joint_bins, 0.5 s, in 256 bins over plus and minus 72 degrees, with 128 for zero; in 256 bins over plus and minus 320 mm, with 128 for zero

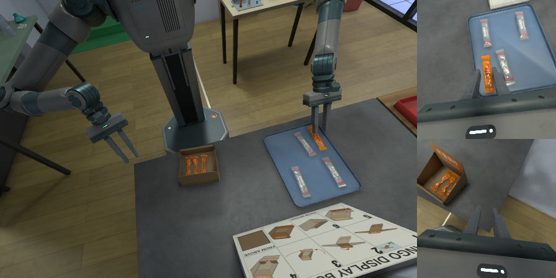R joints 44 58 -57 136 -134 81 49, 531 -245 152, 47 17 -86, 34 -94 0, 30. L joints 57 79 -86 104 -127 37 40, 594 532 62, 55 -3 -84, -5 -100 0, 33. Torso joints 755. Base. Camera 929 30 763, -53 4 -85, 25 96 -11

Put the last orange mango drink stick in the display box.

128 128 128 128 128 128 128 59 123 125 128 123 124 123 130 65 128 128 128 128
